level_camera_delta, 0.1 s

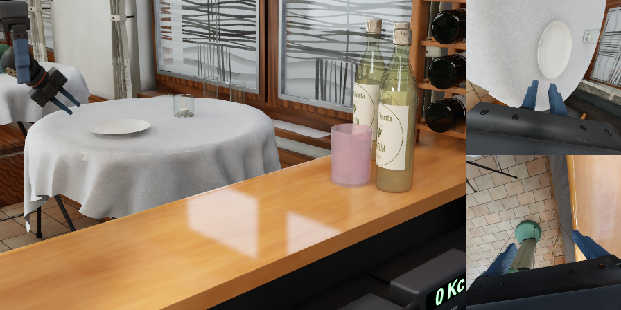R -389 182 1122, 0 100 0, 66 0 -76, 110. L -487 419 1919, 59 71 37, 68 -69 24, 22. Camera 1629, 0 29 96, 100 1 0

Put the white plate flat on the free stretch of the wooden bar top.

R500500500500500500500 L501519516500484488500
